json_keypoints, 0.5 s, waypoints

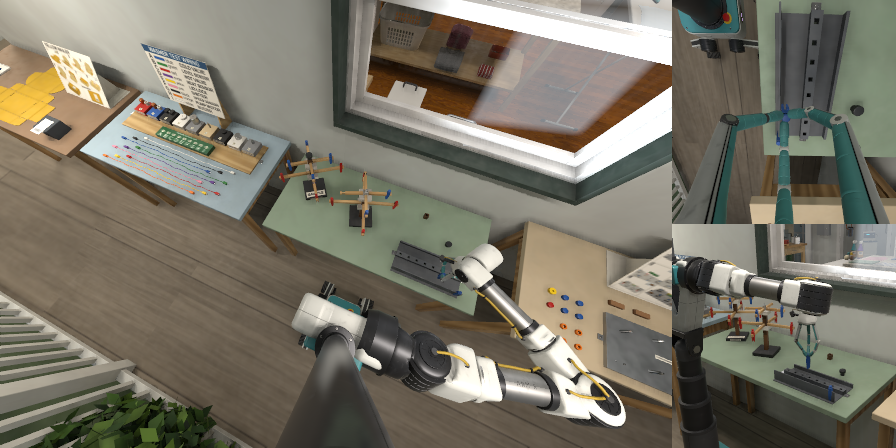R 376 -353 186, 0 0 -100, 87 -49 0, 8, tips 0 -7 199, 11 7 199, -9 6 199. Base. Camera 35 11 1180, 35 16 -92, 39 -92 -1
{"arm": {"points": [375.5, -352.6, 306.0, 363.4, -346.1, 185.9, 387.8, -359.8, 186.0], "thumb": [0.0, -7.4, 199.4], "index": [10.8, 6.8, 199.5], "middle": [-9.3, 5.9, 198.8]}, "base": [0.0, 0.0, 0.000]}

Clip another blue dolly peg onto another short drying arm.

{"arm": {"points": [420.8, -203.5, 442.4, 411.3, -202.1, 322.4, 429.7, -210.0, 322.5], "thumb": [0.0, 1.3, 196.5], "index": [-0.1, -0.3, 195.4], "middle": [-0.2, 0.7, 195.0]}}
